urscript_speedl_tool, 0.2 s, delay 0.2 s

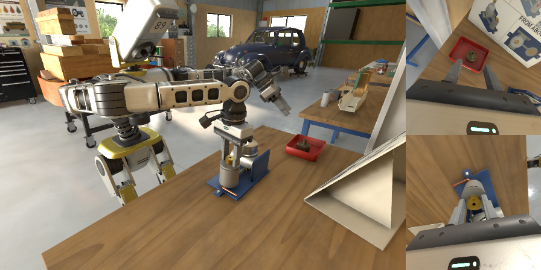R 82 333 529, 0 100 0, -59 0 81, 37. L 333 270 788, 64 71 -30, -43 0 -90, 50. Base. Camera 1317, 0 43 90, 100 0 0

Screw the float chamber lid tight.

speedl(in_tool([-0.002, 0.002, 0.000, 0.00, 0.00, -0.72]), a=5) # right
rq_move(169) # right
speedl(in_tool([0.000, 0.000, 0.000, 0.00, 0.00, 0.00]), a=5) # left
rq_move(139) # left
set_base([0.000, 0.000, 0.00])
